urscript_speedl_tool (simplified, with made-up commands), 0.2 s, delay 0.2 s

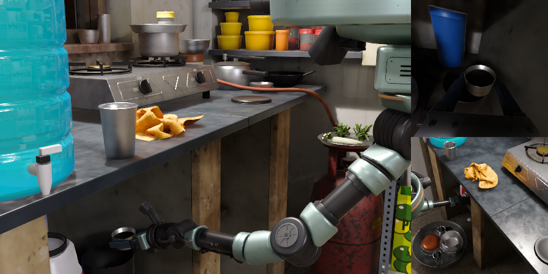R -227 553 1181, -71 34 62, 63 -11 77, 62. Camera 1107, 0 22 98, 100 0 0

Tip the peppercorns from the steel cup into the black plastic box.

speedl(in_tool([0.008, 0.009, 0.058, 0.08, -0.01, -0.22]), a=5)
rq_move(112)
